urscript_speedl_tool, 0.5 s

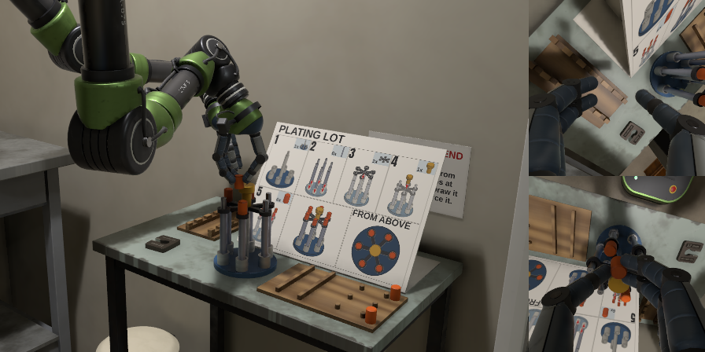R -40 339 1163, 1 100 -1, -95 2 30, 9, tips 0 -14 145, 12 13 146, -12 12 146. L -63 380 1401, 29 94 -18, 4 -20 -98, 44, tips 0 31 145, 12 -30 147, -12 -30 147. Camera 1389, 1 28 96, 100 -3 0

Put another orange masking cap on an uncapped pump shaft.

speedl(in_tool([-0.006, 0.029, 0.031, -0.01, -0.01, -0.01]), a=5) # right
rq_move(255) # right
set_thumb([0.000, -0.002, 0.001]) # right
set_index([0.000, 0.002, 0.001]) # right
set_middle([0.000, 0.002, 0.000]) # right
speedl(in_tool([0.000, 0.000, 0.000, 0.00, 0.00, 0.00]), a=5) # left
rq_move(166) # left
set_thumb([0.000, 0.000, 0.000]) # left
set_index([0.000, 0.000, 0.000]) # left
set_middle([0.000, 0.000, 0.000]) # left
